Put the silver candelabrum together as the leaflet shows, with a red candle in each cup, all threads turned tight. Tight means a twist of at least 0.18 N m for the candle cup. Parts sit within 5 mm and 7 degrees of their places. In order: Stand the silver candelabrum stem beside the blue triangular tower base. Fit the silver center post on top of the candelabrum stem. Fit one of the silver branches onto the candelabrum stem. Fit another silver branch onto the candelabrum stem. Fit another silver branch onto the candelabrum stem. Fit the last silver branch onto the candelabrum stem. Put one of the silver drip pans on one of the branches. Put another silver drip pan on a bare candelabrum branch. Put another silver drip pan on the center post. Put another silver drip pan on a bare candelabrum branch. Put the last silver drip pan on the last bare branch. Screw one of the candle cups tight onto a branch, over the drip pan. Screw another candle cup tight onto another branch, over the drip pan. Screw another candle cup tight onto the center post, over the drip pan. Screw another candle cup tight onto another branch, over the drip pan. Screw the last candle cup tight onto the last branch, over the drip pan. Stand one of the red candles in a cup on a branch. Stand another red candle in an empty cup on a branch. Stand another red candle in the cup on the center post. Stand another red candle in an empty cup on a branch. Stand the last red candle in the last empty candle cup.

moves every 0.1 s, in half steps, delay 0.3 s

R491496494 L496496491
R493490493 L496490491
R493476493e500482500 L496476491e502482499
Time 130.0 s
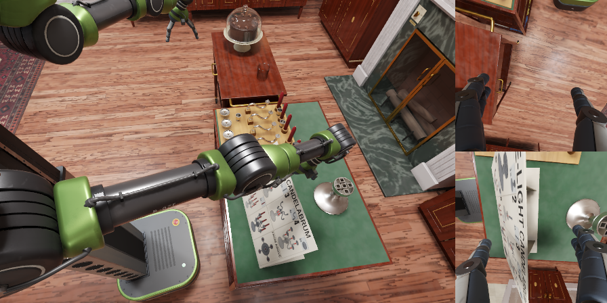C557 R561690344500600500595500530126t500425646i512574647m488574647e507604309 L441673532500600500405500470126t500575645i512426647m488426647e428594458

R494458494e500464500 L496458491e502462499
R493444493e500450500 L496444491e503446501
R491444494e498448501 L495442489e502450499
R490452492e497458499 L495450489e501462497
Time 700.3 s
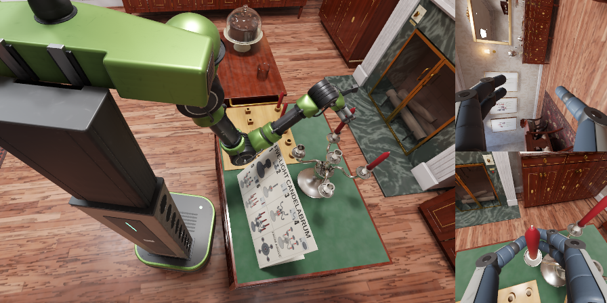C557 R618671406575565492498491400012t500487645i512514646m488517646e512687373 L355683483487518597502598482080t500549646i512452647m488452647e372691354

Rt500513495i500490496m500486495
Rt500514494i500489496m500485494
Ri500490496
hold
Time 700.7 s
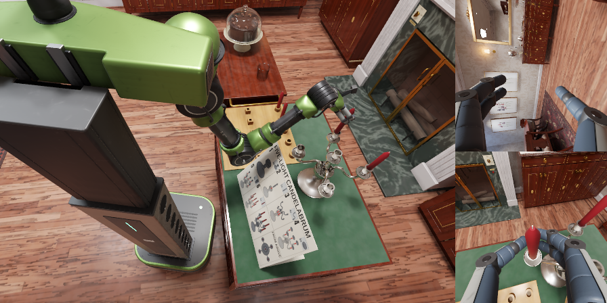C557 R618672406575565492498491400011t500487645i512513646m488517646e511687373 L355683483487518598502598482080t500549646i512452647m488452647e372691354

R499500498
R499496498
R499490498
R499484498
R499482498t500512495i500492497m500487495
hold
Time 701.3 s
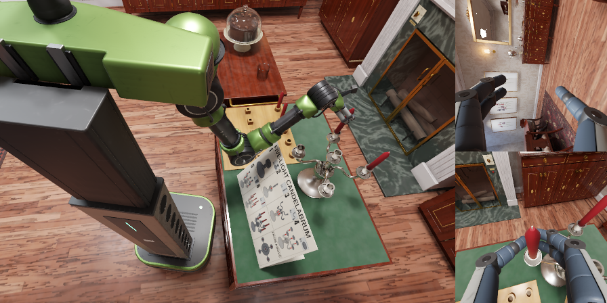C557 R618671406575566492498491400011t500487645i512513646m488517646e512687373 L355683483487518597502598482080t500549646i512452647m488452647e372691354

hold
hold
hold
R498498497t500509497i500494498m500488496
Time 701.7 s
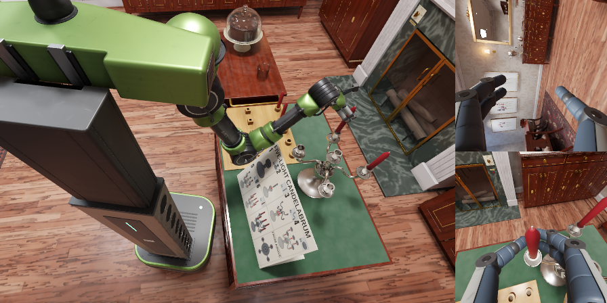C557 R619669406575566492498491400011t500487645i512513646m488517646e513686373 L355683483487518598502598482080t500549646i512452647m488452647e372691354

hold
hold
Rt500510496m500489496
R495496496
hold
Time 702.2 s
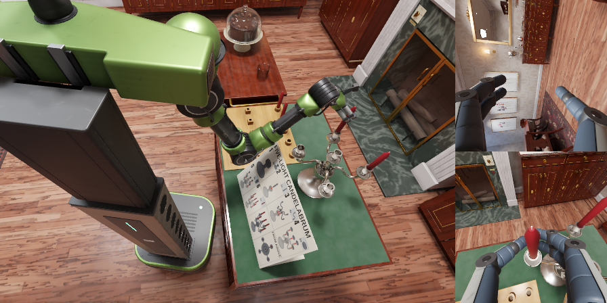C557 R619669406575566492498491400012t500487645i512513646m488517646e513686373 L355683483487518597502598482080t500549646i512452647m488452647e372691354

hold
hold
R498504497504500495500
R498508497506502491500
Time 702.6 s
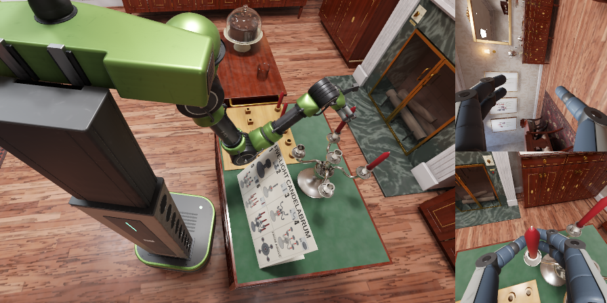C557 R618669406575565492498491400012t500487645i512513646m488517646e513686373 L355683483487518597502598482080t500549646i512452647m488452647e372691354

R498512497
R496510498
R496510498
R496510498
hold
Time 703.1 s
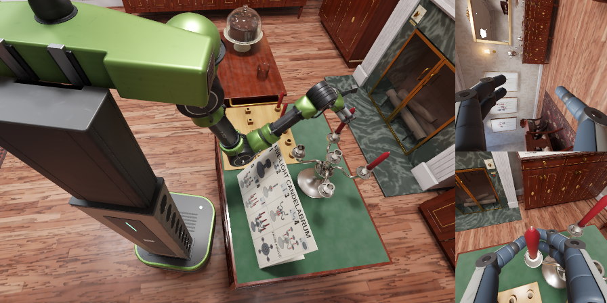C557 R618671406577563493496493400012t500487645i512513646m488517646e510688372 L355683483487518597502598482080t500549646i512452647m488452647e372691354

hold
hold
hold
R498506497
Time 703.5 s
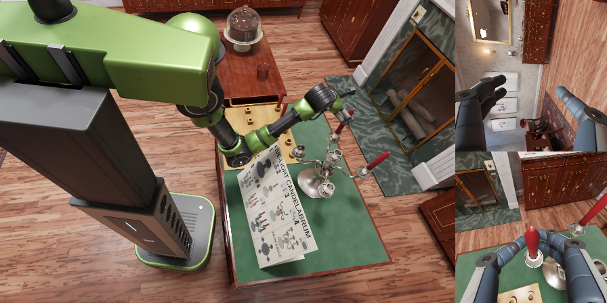C557 R618672406577563493496493400012t500487645i512513646m488517646e509688372 L355683483487518597502598482080t500549646i512452647m488452647e372691354

R498514497
R498520497
R498522497
R498518497
R498514497t500508497i500496498m500491497
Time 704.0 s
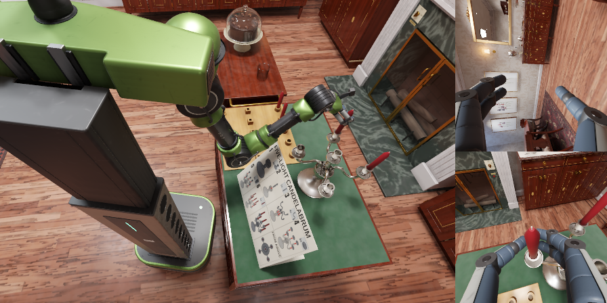C557 R618674405577563493496493400012t500487645i512513646m488517646e507689371 L355683483487518597502598482080t500549646i512452647m488452647e372691354

R497508499t500503499i500499499m500497499
Rt500499500i500501500m500501500
Rt500498500i500502500m500502500
Rt500497500i500503500m500503500
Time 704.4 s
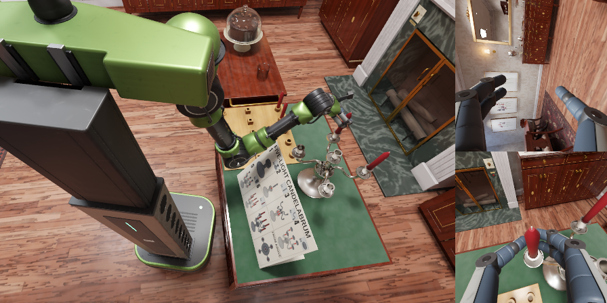C557 R618677405577563493496493400012t500487645i512514646m488517646e506689371 L355683483487518597502598482080t500549646i512452647m488452647e372691354

Rt500496500i500504500m500504500
Rt500491500i500508500m500507500
R498498497m500504500
Rm500501500
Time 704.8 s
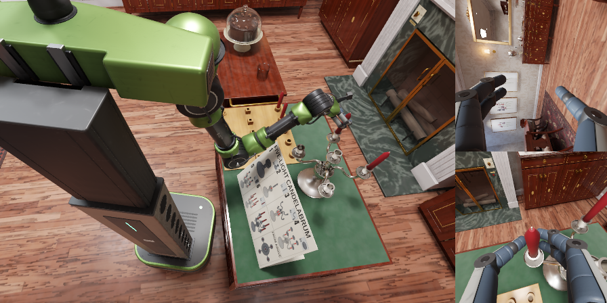C557 R618678406577563493496493400018t500484645i512516646m488520646e506689371 L355683483487518597502598482080t500549646i512452647m488452647e372691354

hold
hold
hold
R481484501
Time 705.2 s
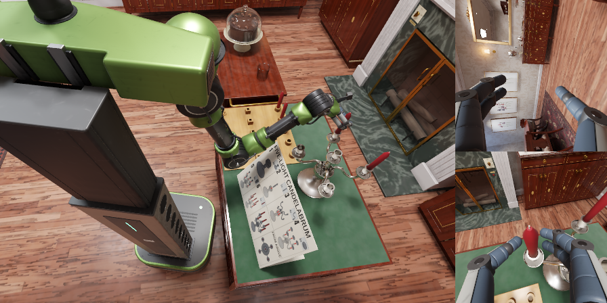C557 R618678405577563493496493400031t500476645i512523646m488524646e506689371 L355683483487518597502598482080t500549646i512452647m488452647e372691354

R463474503t500497500i500503500m500503500
R439482517502498499500
R422504531502496496500t500497500
R414532548503494493500
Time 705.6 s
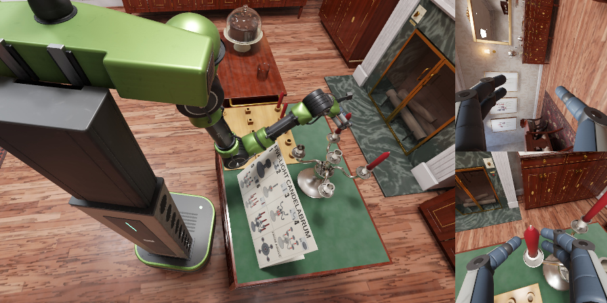C557 R617677406578563493496493400032t500475645i512524646m488524646e505690371 L355683483487518597502598482080t500549646i512452647m488452647e372691354

R411554557503492493500
R412570563503492493500
R413578565503492493500
R416582565504490492500
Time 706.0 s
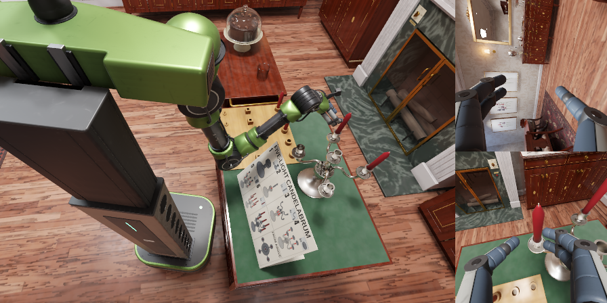C557 R605678411579561496499495400038t500472645i512526646m488527646e493692369 L355683483487518597502598482080t500549646i512452647m488452647e372691354

R417584567504490492500
R419584566504490492500
R420586568504490492500
R422588567504490492500
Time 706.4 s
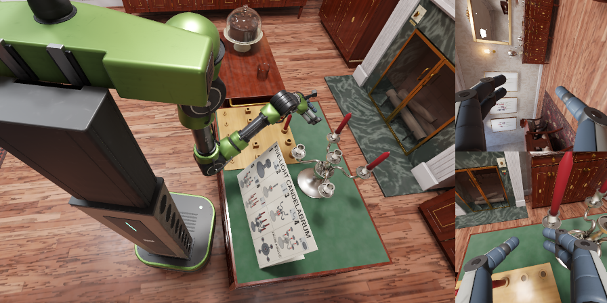C557 R591691423581558500503496400038t500472645i512526646m488527646e478694362 L355683483487518597502598482080t500549646i512452647m488452647e372691354

R423588568504490492500
R428586565504490492500
R436584562504490492500
R450578555504492495500
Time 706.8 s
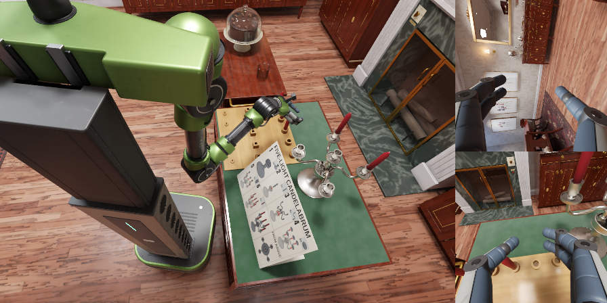C557 R578706434584554506508498400038t500472645i512526646m488527646e471693355 L355683483487518597502598482080t500549646i512452647m488452647e372691354

R466568547504494495500
R491550533
R511536519
R516520509
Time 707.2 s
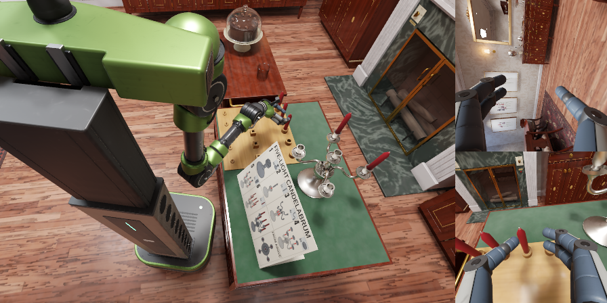C557 R568719444586551510512499401038t500472645i512526646m488527646e471693352 L355683483487518597502598482080t500549646i512452647m488452647e372691354

R511510502
hold
hold
hold
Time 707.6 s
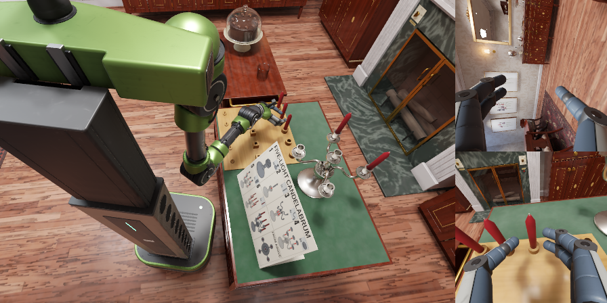C557 R569725448586550512513500401038t500472645i512526646m488527646e473693355 L355683483487518597502598482080t500549646i512452647m488452647e372691354

hold
hold
R502498499
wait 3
R511506498500498500500
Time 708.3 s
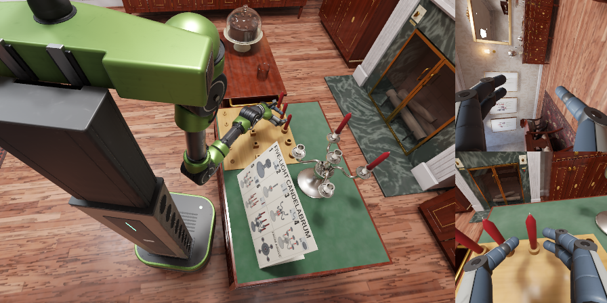C557 R570725448586550512513500401038t500472645i512526646m488527646e473693355 L355683483487518597502598482080t500549646i512452647m488452647e372691354

R522514500
R534520501
R541524504
R538522503
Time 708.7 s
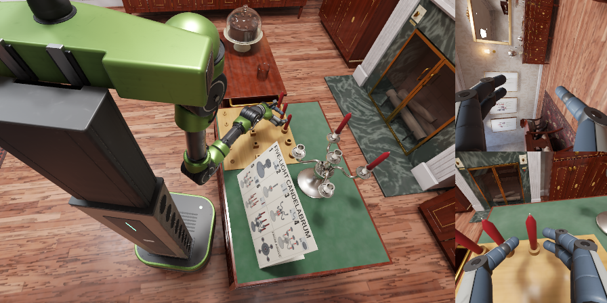C557 R571726448586550512514500401038t500472645i512526646m488527646e473693356 L355683483487518598502598482080t500549646i512452647m488452647e372691354

R528516503t500504500i500497500m500497500
R519510499t500505500i500496500m500496500
R512504499m500496500
Rt500505500i500496500m500496500
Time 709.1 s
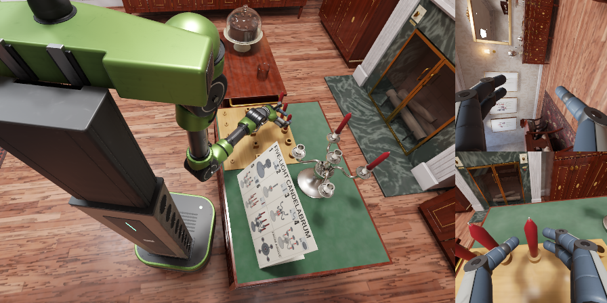C557 R577730449586550512514500401037t500473645i512526646m488526646e476694360 L355683483487518597502598482080t500549646i512452647m488452647e372691354

Rt500505500i500496500m500496500
R499500498t500505500i500496500m500496500
Rt500505500i500496500m500496500
Rt500505500i500496500m500496500
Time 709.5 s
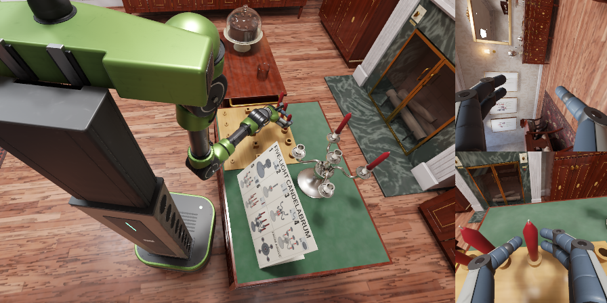C557 R579731449586550513514500401026t500479645i512521646m488521646e477694361 L355683483487518597502598482080t500549646i512452647m488452647e372691354

Rt500505500i500496500m500496500
Rt500500501i500496500m500501500
Rt500501500i500501500m500499500
Rt500508496i500496498m500495498
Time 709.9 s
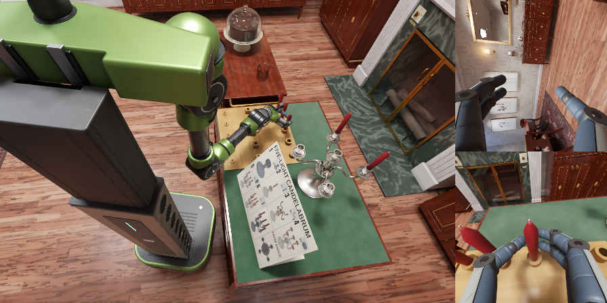C557 R579731449586550512514500401017t500484646i512517647m488518647e477694361 L355683483487518597502598482080t500549646i512452647m488452647e372691354

Rt500514494i500491497m500490497
Rt500517492i500487495m500487495
Rt500515493m500486495
R499488498t500514494
R499470498
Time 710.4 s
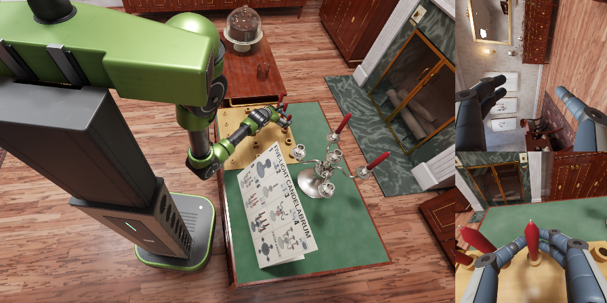C557 R579731449586550512514500401013t500487644i512516646m488518646e477694361 L355683483487518597502598482080t500549646i512452647m488452647e372691354

R501442497
R501414494
R507396478
R516392451
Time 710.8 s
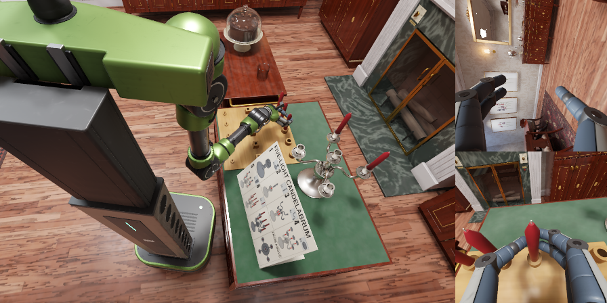C557 R579727449586550513514500401013t500487644i512516646m488518646e477694360 L355683483487518597502598482080t500549646i512452647m488452647e372691354

R524394424
R532400407
R536406395
R538410391
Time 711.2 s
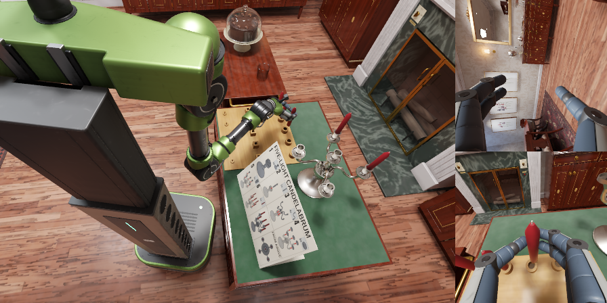C557 R581710443586550513514500401013t500487644i512516646m488517646e475694359 L355683483487518597502598482080t500549646i512452647m488452647e372691354

R538410391
R536412392
R536412392
R538412391
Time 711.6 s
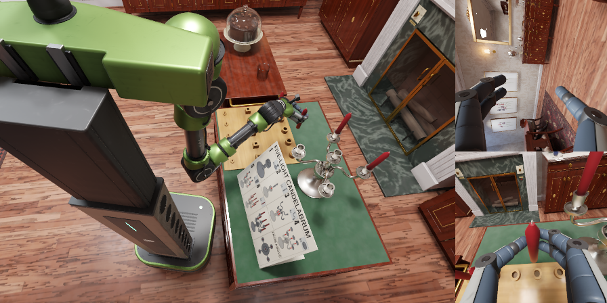C557 R587695426586550513515501401013t500487644i512516646m488517646e472693358 L355683483487518598502598482080t500549646i512452647m488452647e372691354

R538410391
R537412389
R537412389
R537412389
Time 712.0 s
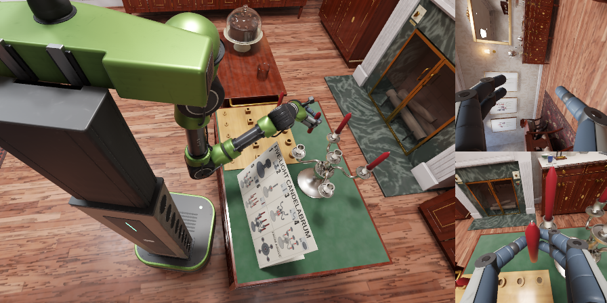C557 R594681408586550513515501401013t500487644i512516646m488517646e476694362 L355683483487518598502598482080t500549646i512452647m488452647e372691354

R536412392
R536414395t500513495i500487495m500486495
R533426401
R530440408
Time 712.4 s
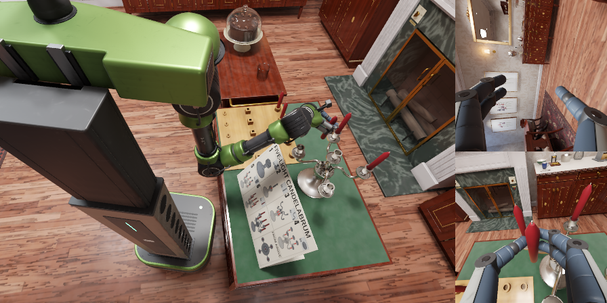C557 R600667391586550513515501401013t500487644i512516646m488517646e488693363 L355683483487518598502598482080t500549646i512452647m488452647e372691354

R522466428
R514496452
R505516475
hold
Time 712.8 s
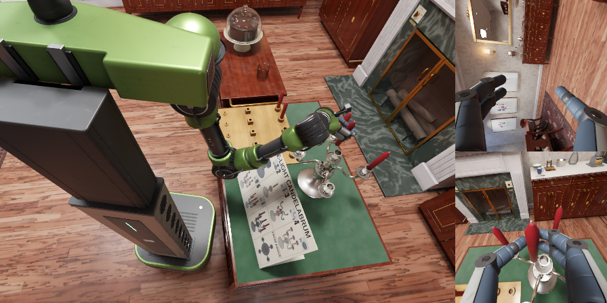C557 R605656375586550513515501401013t500487644i512516646m488517646e501691359 L355683483487518598502598482080t500549646i512452647m488452647e372691354

hold
hold
R499500498
hold
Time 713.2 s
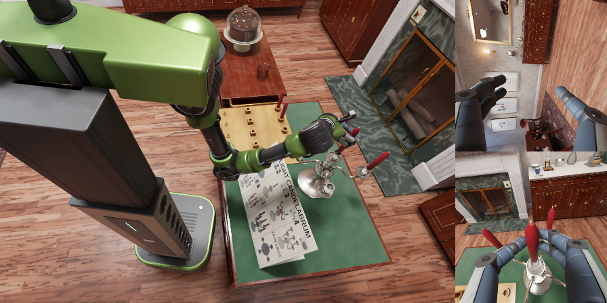C557 R606658373586550513514500401013t500487644i512516646m488517646e500691358 L355683483487518598502598482080t500549646i512452647m488452647e372691354

hold
R498502501498500501500
R498506501495500503500
R498508501
R497510499496502505500
R497508499
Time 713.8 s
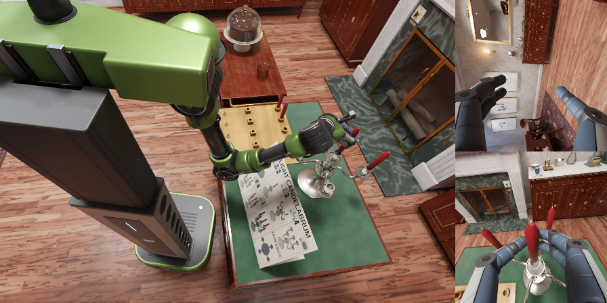C557 R606659373585551512514499401013t500487644i512516646m488517646e501691359 L355683483487518598502598482080t500549646i512452647m488452647e372691354

R497508499
R499508498
R499510498
R499512498
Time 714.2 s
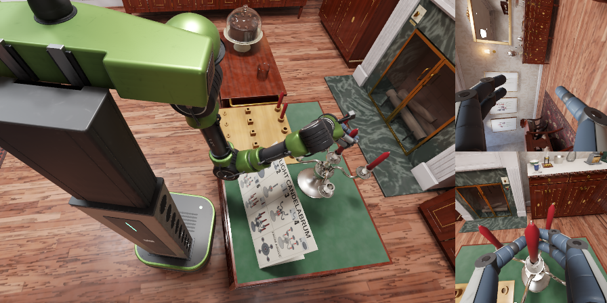C557 R606661373584553511514498401013t500487644i512516646m488517646e500691359 L355683483487518598502598482080t500549646i512452647m488452647e372691354

R497510499
R497506499
hold
hold
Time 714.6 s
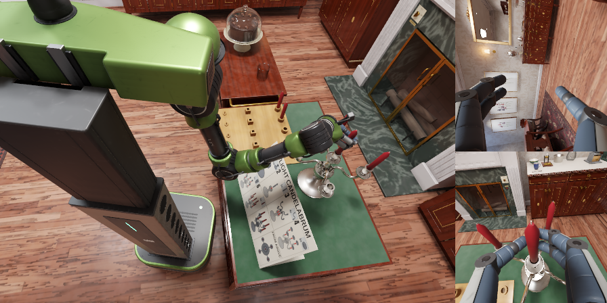C557 R606663373584553510513498401013t500487644i512516646m488517646e499691359 L355683483487518598502598482080t500549646i512452647m488452647e372691354

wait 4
R496498498
hold
Rt500512495m500485494
hold
hold
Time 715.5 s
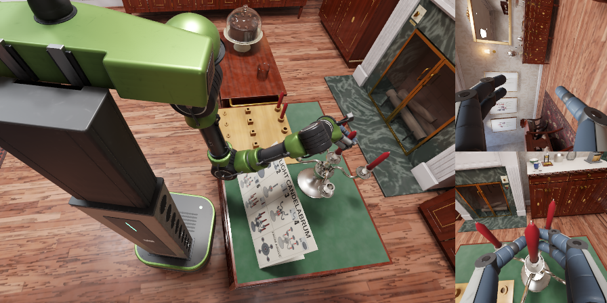C557 R606663373584553510514498401013t500487644i512516646m488517646e499691359 L355683483487518598502598482080t500549646i512452647m488452647e372691354

R497500499
R497508499
R497514499
R499520498
R499522498
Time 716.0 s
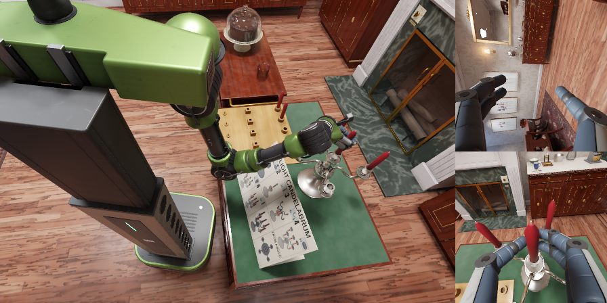C557 R606664373584553510514498401013t500486644i512515646m488517646e498692359 L355683483487518598502598482080t500549646i512452647m488452647e372691354

R499520498
R497516499t500509496i500490496m500489496
Rt500503499i500497499m500496499
Rt500499500i500501500m500501500
